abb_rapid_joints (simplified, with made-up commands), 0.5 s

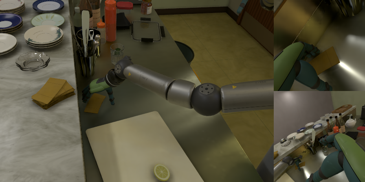R joints 75 39 -49 142 39 -89 120, 449 -26 1272, 39 76 -52, 92 -34 19, 96, tips 15 -12 123, 21 106 124, 4 106 125, -13 107 122, -28 104 102. L joints 70 27 -76 41 51 -49 41, 777 321 874, 0 1 -100, -96 -28 0, 95, tips 15 8 124, 21 -102 125, 4 -103 125, -12 -103 122, -28 -99 105. Camera 272 963 1640, 35 -67 -66, -86 -51 6
T_ROB_R: MoveAbsJ [75.1,38.5,-49.3,141.9,39.1,-88.9,120.3], v10, fine, tool0;
T_ROB_R: g_MoveTo 96.0;
T_ROB_R: Set_thumb [14.9,-12.0,123.1];
T_ROB_R: Set_index [21.1,105.6,124.2];
T_ROB_R: Set_middle [3.9,106.3,125.3];
T_ROB_R: Set_ring [-12.6,106.7,121.6];
T_ROB_R: Set_little [-28.2,104.3,102.2];
T_ROB_L: MoveAbsJ [69.9,26.6,-76.4,41.4,50.8,-49.1,41.2], v10, fine, tool0;
T_ROB_L: g_MoveTo 94.8;
T_ROB_L: Set_thumb [14.9,7.6,124.2];
T_ROB_L: Set_index [21.3,-101.5,125.4];
T_ROB_L: Set_middle [4.2,-103.0,125.0];
T_ROB_L: Set_ring [-12.5,-102.9,121.9];
T_ROB_L: Set_little [-27.7,-99.3,105.0];

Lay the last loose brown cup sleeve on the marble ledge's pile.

T_ROB_L: MoveAbsJ [69.5,24.5,-75.9,36.6,51.5,-46.4,38.4], v40, fine, tool0;
T_ROB_L: g_MoveTo 95.9;
T_ROB_L: Set_thumb [14.9,8.1,123.6];
T_ROB_L: Set_index [21.2,-101.6,125.0];
T_ROB_L: Set_middle [4.1,-103.2,125.0];
T_ROB_L: Set_ring [-12.6,-102.9,121.8];
T_ROB_L: Set_little [-28.2,-101.4,103.8];
